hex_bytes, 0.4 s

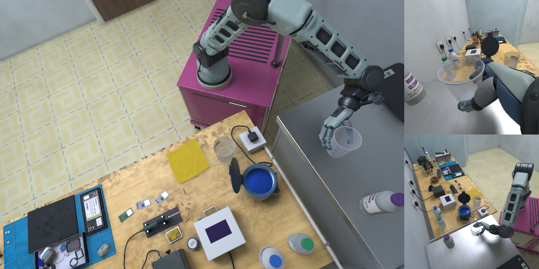R 348 772 280, 17 63 -76, -97 -2 -24, 55, tips 13 6 105, 18 75 105, 3 73 105, -11 68 102, -23 70 92. Camera 959, -12 91 40, 99 14 0

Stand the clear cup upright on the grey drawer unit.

7517DB87E7FE7F87F7806800800800800800800800800800800800800800800800
